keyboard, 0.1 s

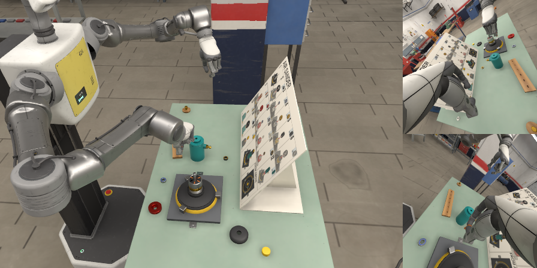R -100 756 783, 2 100 5, 29 -6 96, 0, tips 18 43 122, 20 57 124, 7 49 68, -11 46 61. L 2 676 1146, 0 100 0, -42 0 91, 14, tips 16 -29 122, 18 -72 124, 7 -47 80, -11 -43 72. Base. Camera 910, -3 66 75, 100 4 0

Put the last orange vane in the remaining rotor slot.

R> d3 r2 s9 q4 L> x1
